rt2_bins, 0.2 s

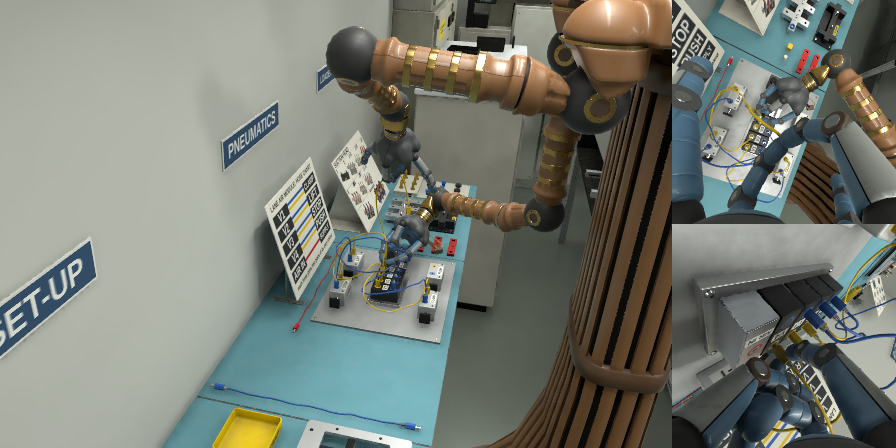R 524 -289 86, 45 74 -50, 31 39 87, 0, tips 0 29 136, 14 2 180, 0 -24 90, -13 3 179. L 506 -257 393, -1 -51 -86, -33 -81 48, 0, tips 0 8 163, 115 0 177, 0 -7 162, -116 0 177. Base. Camera 252 1447 1071, 22 -87 -44, -97 -26 2

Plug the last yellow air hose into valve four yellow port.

0 128 127 123 128 128 128 255 128 128 128 128 128 128 128 128 128 128 128 128 128 128 127 128 128 128 255 128 128 128 128 128 128 128 128 128 128 128 128 128 128 128
